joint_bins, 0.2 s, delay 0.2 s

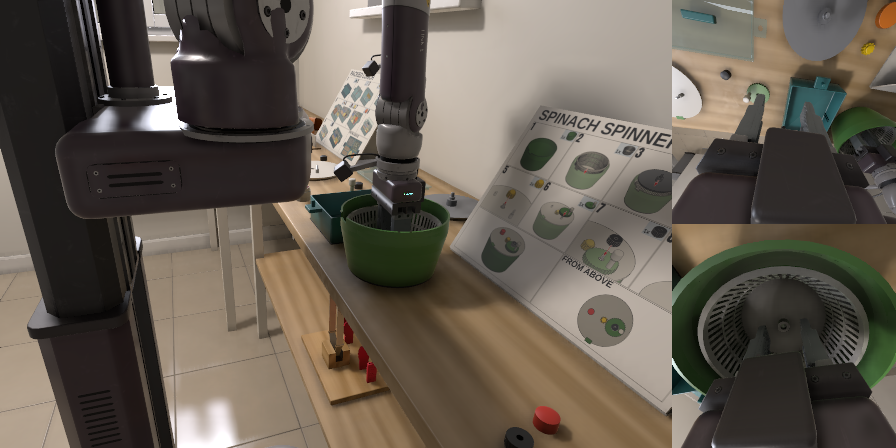R joints -34 32 42 102 -2 4 38, 314 -20 44, 1 0 -100, -4 -100 0, 45. L joints 10 28 20 98 0 34 -10, 451 256 182, 0 0 -100, 0 -100 0, 52. Torso joints 828. Base. Camera 9 -627 364, 29 87 -39, 95 -31 2

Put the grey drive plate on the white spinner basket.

141 99 121 150 129 141 114 123 119 158 122 97 126 134 141 136 128 128 128 128
